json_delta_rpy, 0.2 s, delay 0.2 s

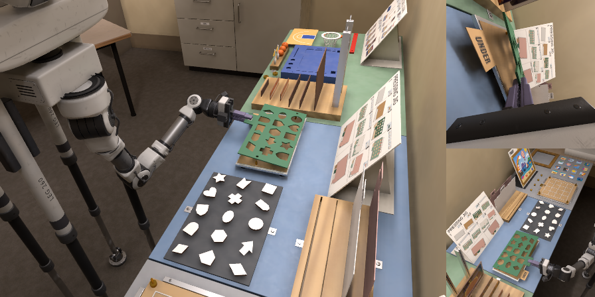R 545 436 68, 99 0 -13, 13 0 99, 4. Base. Camera 896 -564 786, -33 70 -63, 93 37 -8

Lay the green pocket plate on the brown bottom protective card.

{"arm": {"position": {"x": -0.8, "y": -0.2, "z": -5.4}, "grip": 0.00}}
